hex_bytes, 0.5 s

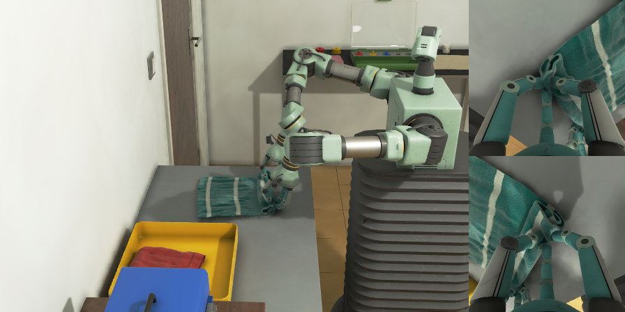R 106 1065 1933, -30 95 1, 95 30 -3, 19, tips 0 -15 147, 16 9 147, -16 9 147. L 111 1065 1759, -31 95 0, -95 -31 1, 7, tips 0 14 143, 9 -5 142, -10 -5 142. Base. Camera 1891, -1 45 89, 100 2 0

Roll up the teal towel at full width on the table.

8017E77F6800800800FFF8008747FC7B77D28018547C77FD800800800800800800E868007F67F47F38037F480F8037FC800800800
